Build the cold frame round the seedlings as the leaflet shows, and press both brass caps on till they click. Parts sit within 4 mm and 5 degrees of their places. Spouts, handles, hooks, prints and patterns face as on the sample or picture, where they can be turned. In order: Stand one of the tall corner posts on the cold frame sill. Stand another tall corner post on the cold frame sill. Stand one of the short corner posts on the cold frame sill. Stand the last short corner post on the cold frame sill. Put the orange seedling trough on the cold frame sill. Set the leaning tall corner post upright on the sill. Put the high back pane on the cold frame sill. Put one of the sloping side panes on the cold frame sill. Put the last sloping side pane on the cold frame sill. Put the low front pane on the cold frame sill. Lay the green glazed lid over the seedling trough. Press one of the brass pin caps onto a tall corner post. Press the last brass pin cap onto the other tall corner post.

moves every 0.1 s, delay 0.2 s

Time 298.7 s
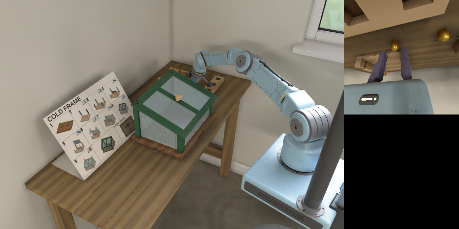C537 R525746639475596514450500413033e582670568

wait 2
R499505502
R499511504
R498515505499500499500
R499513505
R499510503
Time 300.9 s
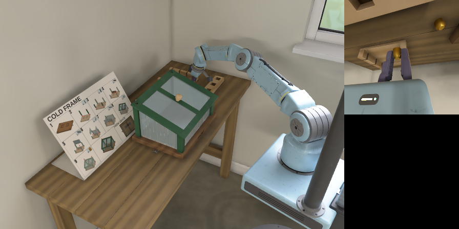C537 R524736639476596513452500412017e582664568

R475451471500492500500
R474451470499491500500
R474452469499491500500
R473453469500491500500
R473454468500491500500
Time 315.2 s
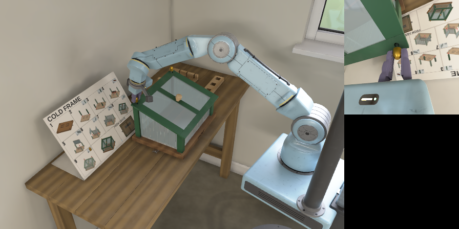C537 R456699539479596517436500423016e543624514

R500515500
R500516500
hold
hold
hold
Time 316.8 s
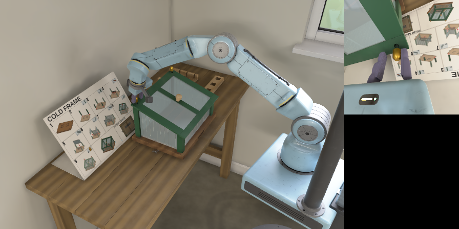C537 R456699539479596517436500423033e543625514

R499496499
R498491497
R498486497
R499483499
R502487504
R504494508
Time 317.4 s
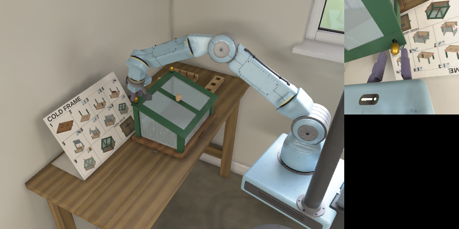C537 R456695538479596517436500423033e543624513

R504498508
R502499505
R501499502
hold
R500500500500500500467
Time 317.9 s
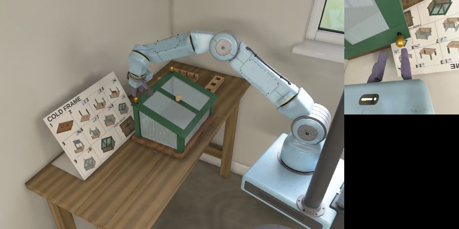C537 R457692541479596517436500423033e545622514

hold
hold
hold
hold
hold
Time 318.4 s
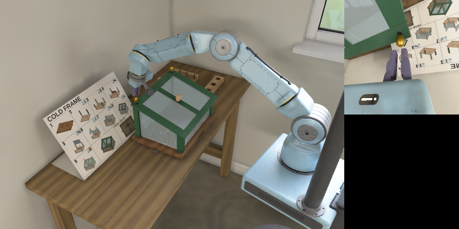C537 R457692541479596517436500423000e545622514

hold
R500501500
R500502500
R500504500
R500505500
R500507500
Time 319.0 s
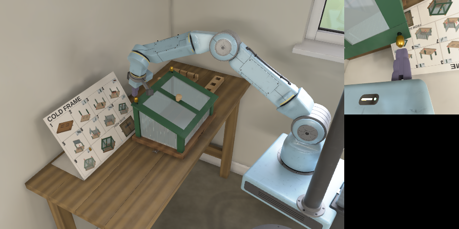C537 R457692541479596517436500423000e545622514

R500508500
R500509500
R500512500
R500514500
R500516501
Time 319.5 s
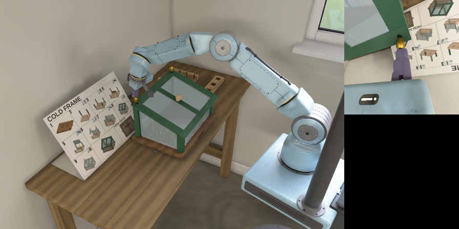C537 R457694541478596518436500423000e545623514

R500517501
R500518501
hold
hold
hold
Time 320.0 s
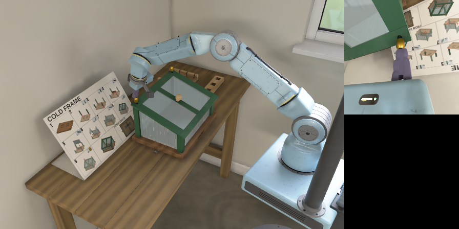C537 R457694541478596518436499423000e545623514

R500517501
R500515501
R500511501
R500505501
R500499501
R500496500
R500493500
hold
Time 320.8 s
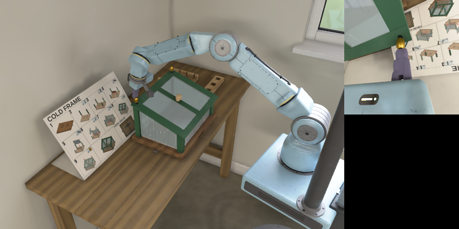C537 R457694541479596517436500423000e545623514

hold
hold
R501494499
R504487497500500500540
R515481491500500500540
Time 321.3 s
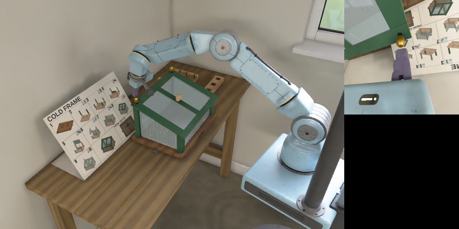C537 R457692541479596517436500423000e545622514

R528478485500500500540
R538473480500500500540
R543471476500500500540e541458488
R545471475500500500535
R546471476
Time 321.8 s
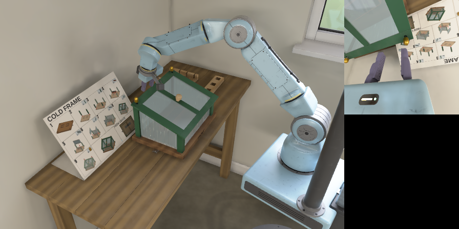C537 R473679532479596517436500423052e560604508

R541474477
R535478480499500499500
R524485487
R515490492
R506496496
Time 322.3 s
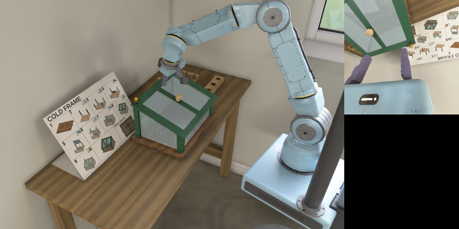C537 R492666522479596517436499423072e577590500

hold
hold
hold
hold
hold
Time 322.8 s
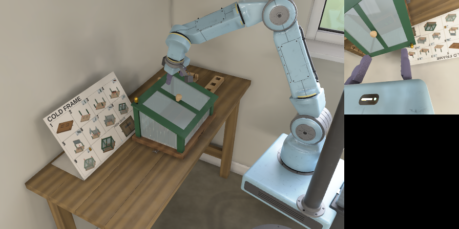C537 R494665520479596517436499423072e581588498

hold
hold
hold
hold
hold
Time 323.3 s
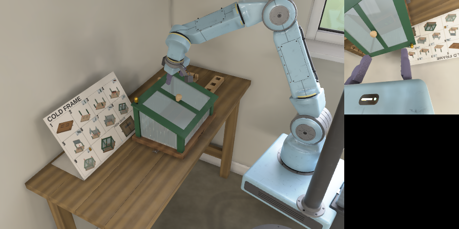C537 R494665520479596517436499423072e581588498

done
